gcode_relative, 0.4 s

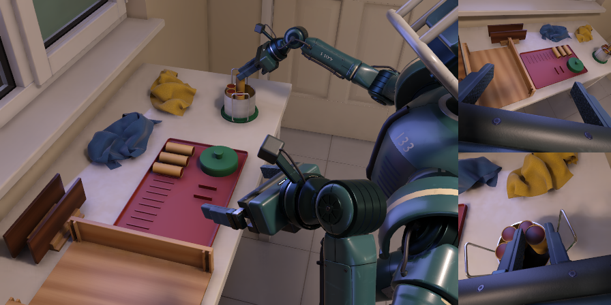R 583 -522 932, 75 13 -64, 18 -98 1, 29. L 347 259 1188, 75 -44 -50, -49 -87 4, 110. Base. Camera 202 749 1669, 25 -74 -62, -95 -32 0

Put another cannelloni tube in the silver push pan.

T1 G91 G1 X2.0 Y-0.5 Z-27.5 A0.0 B0.0 C0.0 S19.7
